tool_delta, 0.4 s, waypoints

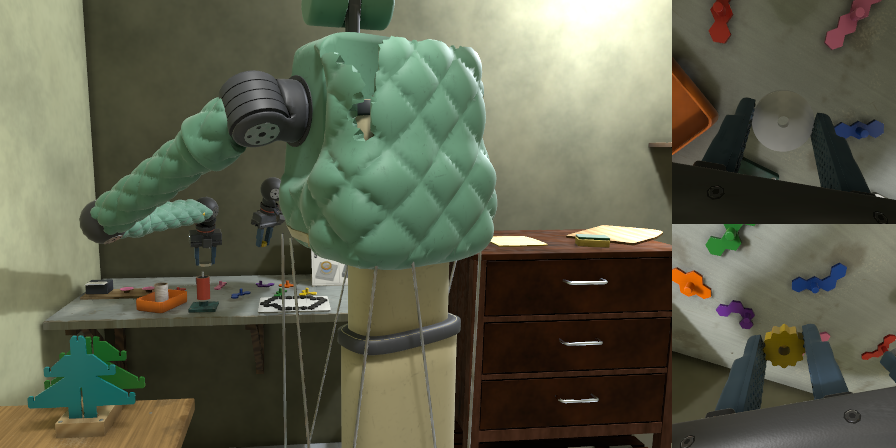R -269 350 1904, -22 95 21, -64 3 -77, 30. L -480 416 1890, -11 95 28, 92 0 38, 46. Base. Camera 553, 0 15 99, 100 0 0

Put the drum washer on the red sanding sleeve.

R500500500500500500492 L430482443501500497490 B500500500
